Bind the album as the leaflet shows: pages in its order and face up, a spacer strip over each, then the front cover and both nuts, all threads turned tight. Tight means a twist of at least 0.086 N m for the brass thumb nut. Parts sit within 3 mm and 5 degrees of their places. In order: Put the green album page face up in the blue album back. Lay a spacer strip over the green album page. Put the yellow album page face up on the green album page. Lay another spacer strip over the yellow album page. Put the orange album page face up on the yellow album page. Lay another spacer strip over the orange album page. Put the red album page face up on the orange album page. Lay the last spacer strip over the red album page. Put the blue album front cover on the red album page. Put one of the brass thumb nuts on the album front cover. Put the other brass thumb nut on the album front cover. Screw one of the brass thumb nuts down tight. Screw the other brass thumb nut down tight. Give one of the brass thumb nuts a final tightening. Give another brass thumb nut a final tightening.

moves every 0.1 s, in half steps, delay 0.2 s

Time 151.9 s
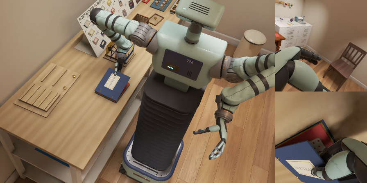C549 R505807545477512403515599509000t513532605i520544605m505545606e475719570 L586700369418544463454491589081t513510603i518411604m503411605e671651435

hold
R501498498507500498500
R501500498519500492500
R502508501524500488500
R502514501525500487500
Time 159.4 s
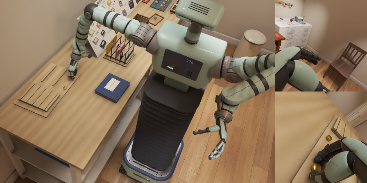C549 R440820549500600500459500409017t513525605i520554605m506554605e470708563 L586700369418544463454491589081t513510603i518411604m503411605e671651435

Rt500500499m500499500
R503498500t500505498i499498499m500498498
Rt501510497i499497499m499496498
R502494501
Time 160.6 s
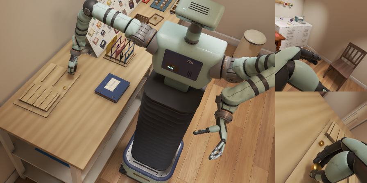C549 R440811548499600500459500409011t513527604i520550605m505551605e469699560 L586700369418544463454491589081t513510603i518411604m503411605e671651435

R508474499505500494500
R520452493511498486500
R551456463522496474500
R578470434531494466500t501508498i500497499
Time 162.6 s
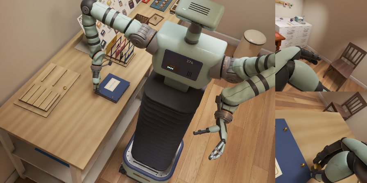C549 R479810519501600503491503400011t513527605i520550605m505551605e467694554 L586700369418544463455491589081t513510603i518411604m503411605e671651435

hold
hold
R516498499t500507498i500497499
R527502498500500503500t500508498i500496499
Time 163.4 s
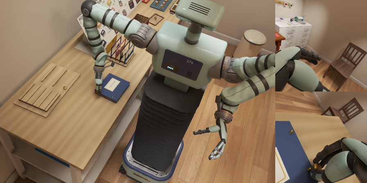C549 R483812518500600500492500400011t513527605i520550605m505551606e467698556 L586700369418544463454491589081t513510603i518411604m503411605e671651435

hold
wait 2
R500498500
R500500500
R503502500
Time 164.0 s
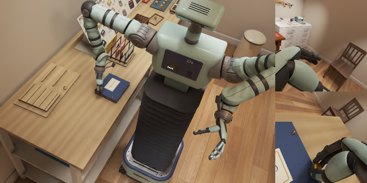C549 R484813518500600500492500400011t513527605i520550605m505551606e467699556 L586700369418544463454491589081t513510603i518411604m503411605e671651435

R503502500
R502502501
R502502501
R502502501
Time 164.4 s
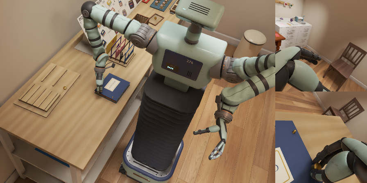C549 R484814518500600500492500400011t513527605i520550605m505551606e467701556 L586700369418544463454491589081t513510603i518411604m503411605e671651435

R500502500
R501500498
hold
Rt501510497i499497499
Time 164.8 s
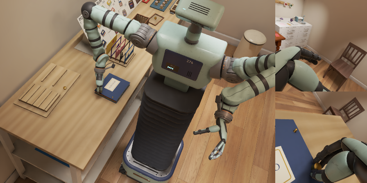C549 R484815518500600500492500400011t513527605i520550605m505551605e467702557 L586700369418544463454491589081t513510603i518411604m503411605e671651435

Rt501511497i499496499m500495498
R500498500500508500500t501512496m500494498
R501498498500548500500
R502498497500588500500
R503498500500606500500i499496498m499494497
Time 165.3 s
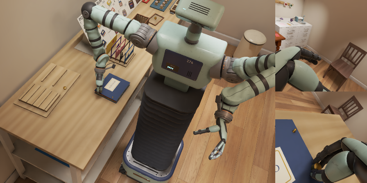C549 R483815518500600500484500401010t513527605i520549605m506551605e467702557 L586700369418544463454491589081t513510603i518411604m503411605e671651435

R503500502502602501500t501509497i499497499m499495498e506552512
R504500505504562501500t500503499i500499499m500498499
R504498505503522500500t500499500i500501500m501500500
Rt500498500i500501500m501501500
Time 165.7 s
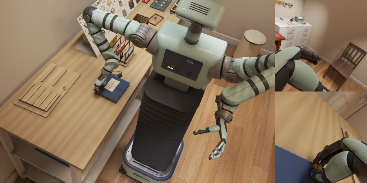C549 R484815518500600501422500438011t512527604i520550605m505552605e468711560 L586700369418544463454491589081t513510603i518411604m503411605e671651435

Rt500498500i500502500m500502500
Rt500497500i500502500m500502500
Rt500494500i500507500m500505500
Rt501493500i500510500m499508499
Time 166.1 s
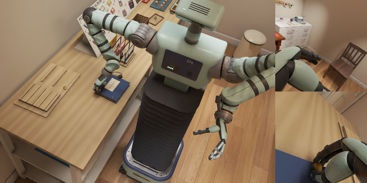C549 R484815518500600501420501440016t512525604i520552605m506554606e468712560 L586700369418544463454491589081t513510603i518411604m503411605e671651435

Ri500507500m499506499
Rm499503500
Rt500499500
hold
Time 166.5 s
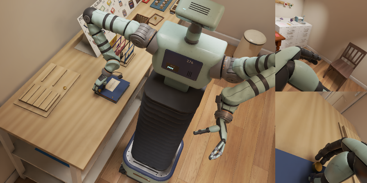C549 R484815518500600501420501440030t513518604i520560605m505561605e468712560 L586700369418544463454491589081t513510603i518411604m503411605e671651435

hold
R499470502
R491446506
R469446521
R441456531503500500500
R418466508514500495500
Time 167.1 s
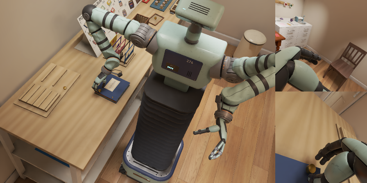C549 R483809519500600501420501440030t513518604i520560605m505561605e467705558 L586700369418544463454491589081t513510603i518411604m503411605e671651435

R407470474524500488500
R405472453525492484500
R409472445522480481500
R412470460506460479500
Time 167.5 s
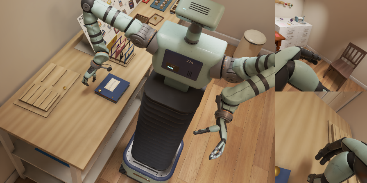C549 R466802521505599511421511440030t513518604i520560605m505561605e468687551 L586700369418544462454491589081t513510603i518411604m503411605e671651435

R421470488490446480500
R440482512490458487500
R467500517494476495500
R480508513493486500500
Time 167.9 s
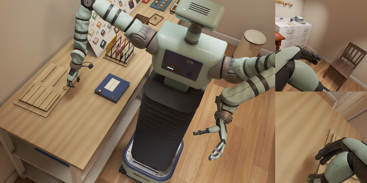C549 R444796514515597519446524420030t513518604i520560605m505561605e469682550 L586700368418544463455491589081t513510603i518411604m503411605e671651435

R480508510492488501500
R476506509490488503500
R474506511492488504500
R472514514492490504500
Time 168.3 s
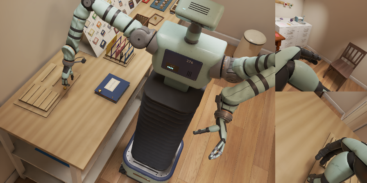C549 R439798516515598515456520412030t513518604i520560605m505561605e468687551 L586700369418544463455491589081t513510603i518411604m503411605e671651435

R459532524487496510500
R450546529481500518500
R454544528484502518500
R467532523491502516500
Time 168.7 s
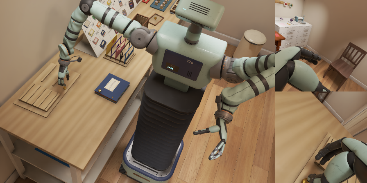C549 R432803519510599508460512409030t513518604i520560605m505561605e466692550 L586700369418544463455491589081t513510603i518411604m503411605e671651435

R485514513496502509500
hold
hold
hold
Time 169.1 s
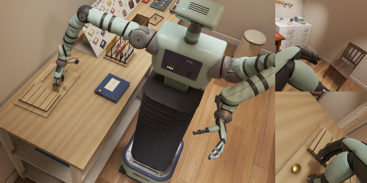C549 R423810524500600500458500409030t513518604i520560605m505561605e463701548 L585700369418544463455491589081t513510603i518411604m503411605e671651435

hold
R518510499
R532524497
R530528498e494520491
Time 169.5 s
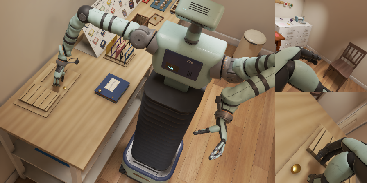C549 R424810524500600500458500409030t513518604i520560605m505561605e463701548 L586700369418544463454491589081t513510603i518411604m503411605e671651435

R521526499
R512524497
R506520499
R502510501
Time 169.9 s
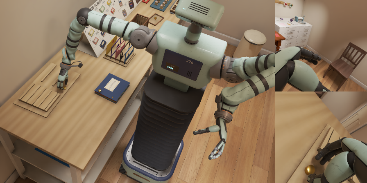C549 R429817523500600500458500409030t513518604i520560605m505561605e462707546 L586700369418544463454491589081t513510603i518411604m503411605e671651435

hold
hold
Rt500503500i500498500m500497500
Rt500505500i500496500m500495500
Ri500496500m500495500
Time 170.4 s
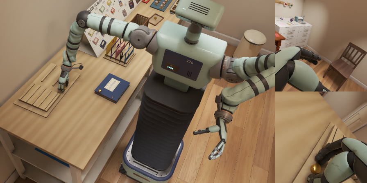C549 R429820523500600500458500409030t513518604i520560605m505560605e462708546 L586700369418544463454491589081t513510603i518411604m503411605e671651435

Rt500504500i500496500m500495500
Rt500504500i500495500m500495500
Rt500504500m500495500
Rt500504500i500495500m500495500
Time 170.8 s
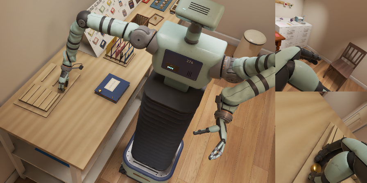C549 R429820523500600500458500409021t513522604i520556605m505555605e462708546 L586700369418544463454491589081t513510603i518411604m503411605e671651435

Rt500505500i499495500m500495500
Rt499500500i499495500m500499500
hold
Rt500506498i500499499m500497498
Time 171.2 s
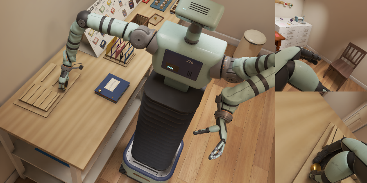C549 R429820523500600500458500409013t513525605i520551605m505551606e462708546 L586700369418544463454491589081t513510603i518411604m503411605e671651435

Rt501511497i500498499m500495498
R503494502t501510498m500496498
R502478501t501508498
R503462500
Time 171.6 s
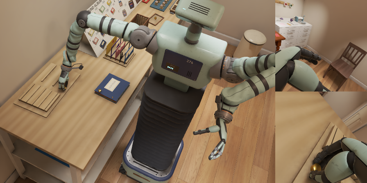C549 R429820523500600500458500409012t513526604i520550605m505550605e462708546 L586700369418544463454491589081t513510603i518411604m503411605e671651435

R503456500i499496498m500496498
R503460500
R502476501
Rt500508498m500496499
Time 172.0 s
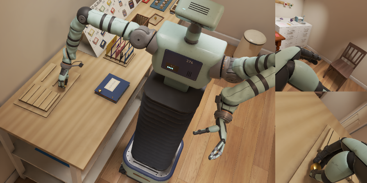C549 R429814523500600500458500409011t513527604i521550605m505550605e463702548 L586700369418544463454491589081t513510603i518411604m503411605e671651435

hold
hold
R512464501t500509497m500495498
R524432498501498498500i499496499
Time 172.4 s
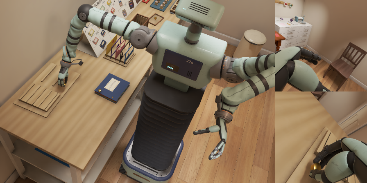C549 R429811523500600500458500409011t513527604i520550605m505550605e463700548 L586700369418544463454491589081t513510603i518411604m503411605e671651435

R550426493507488498500
R578432487511478496500
R599442480516472492500
R609456476519466489500
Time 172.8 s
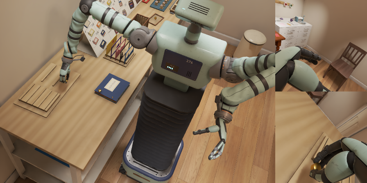C549 R435801522501600502462502408010t513527604i520550605m506550606e467689552 L586700369418544463454491589081t513510603i518411604m503411605e671651435

R615470472515460487500
R617482466513456483500
R614502459505450476500
R608524454495446471500
